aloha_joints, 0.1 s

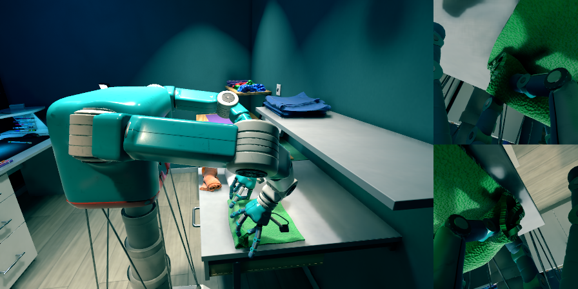R joints 86 31 -112 80 128 -71 -149, 360 -147 789, -56 -1 -83, -79 -29 54, 5, tips 0 -13 121, 76 0 122, 0 5 121, -80 0 120. L joints 87 19 -109 71 -48 72 36, 360 65 789, -56 -1 -83, 80 -26 -54, 5, tips 0 14 118, 75 0 122, 0 -5 124, -75 0 122. Torso joints 436. Base. Camera 273 -728 1298, 3 94 -33, 100 -5 -3
[1.513, 0.336, -1.910, 1.232, -0.837, 1.259, 0.627, 0.04, 0.000, 0.014, 0.118, 0.075, 0.000, 0.122, 0.000, -0.005, 0.124, -0.075, 0.000, 0.122, 1.498, 0.544, -1.948, 1.397, 2.242, -1.244, -2.608, 0.04, 0.000, -0.013, 0.121, 0.076, 0.000, 0.122, 0.000, 0.005, 0.121, -0.080, 0.000, 0.120, 0.436, 0.000, 0.000, 0.000]

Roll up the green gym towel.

[1.441, 0.252, -1.887, 0.979, -0.777, 1.442, 0.499, 0.00, 0.000, -0.005, 0.106, 0.075, 0.000, 0.122, 0.000, 0.034, 0.083, -0.075, 0.000, 0.122, 1.429, 0.459, -1.916, 1.162, 2.309, -1.419, -2.727, 0.00, 0.000, 0.011, 0.104, 0.076, 0.000, 0.122, 0.000, -0.027, 0.090, -0.079, 0.000, 0.121, 0.436, 0.000, 0.000, 0.000]
